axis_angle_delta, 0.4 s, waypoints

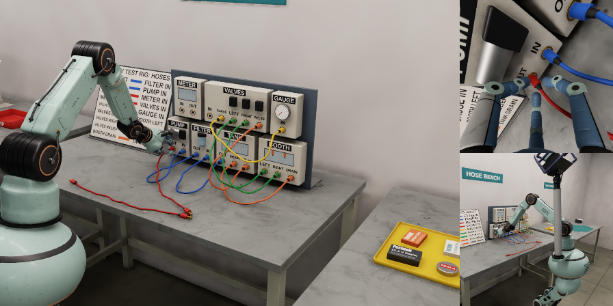R 680 123 66, 82 -1 -58, -58 1 -82, 25, tips 0 -20 146, 18 10 147, -18 10 147. Base. Camera -787 -1092 748, 79 50 -35, 53 -85 1

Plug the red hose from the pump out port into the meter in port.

position: -5.0 -0.4 3.6; rotation: 0.38 0.14 -0.91 7.0; gripper: 2.5; thumb: 0.0 0.0 0.0; index: 0.0 0.0 0.0; middle: -0.1 0.1 0.0
